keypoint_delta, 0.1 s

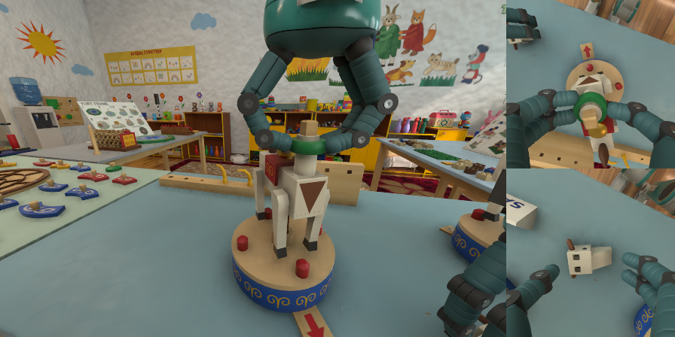R 228 183 101, 0 100 0, -98 0 -20, 74, tips 0 -46 146, 12 45 147, -12 45 147. L 55 44 178, 1 100 -1, -100 1 -1, 28, tips 0 24 129, 12 -20 130, -12 -22 130. Base. Head 25 19. Camera 239, 0 33 94, 100 0 0

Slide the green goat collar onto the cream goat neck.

R500500500504500501496500499t500499500i500501500m500501500 L500516500515500500485500500t500498500i500502500m500505498 B500500500
